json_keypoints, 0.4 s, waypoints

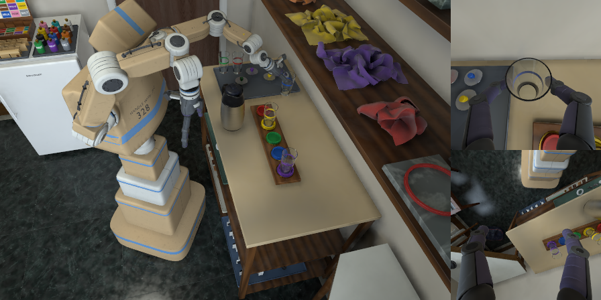R 368 -180 433, 0 0 -100, 0 100 0, 126, tips 0 -74 146, 0 74 147. L 608 543 171, 64 40 -66, 53 -85 0, 58, tips 0 42 146, 0 -33 146. Base. Camera 675 -853 1205, -17 61 -77, 96 29 2
{"right": {"points": [367.9, -179.4, 552.9, 367.7, -252.6, 433.0, 367.6, -106.5, 432.8], "thumb": [0.0, -74.4, 146.1], "index": [0.0, 73.7, 146.7]}, "left": {"points": [531.5, 495.0, 249.6, 628.7, 510.1, 170.6, 587.4, 575.9, 170.6], "thumb": [0.0, 41.6, 145.6], "index": [0.0, -32.7, 145.7]}, "base": [0.0, 0.0, 0.000]}

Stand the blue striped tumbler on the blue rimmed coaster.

{"right": {"points": [368.1, -179.7, 552.9, 367.8, -252.8, 432.9, 367.8, -106.7, 432.8], "index": [0.0, 73.6, 146.8]}, "left": {"points": [558.2, 361.0, 249.5, 653.3, 362.2, 169.8, 631.9, 421.2, 169.9], "thumb": [0.0, 23.2, 142.6], "index": [0.0, -8.0, 139.0]}}
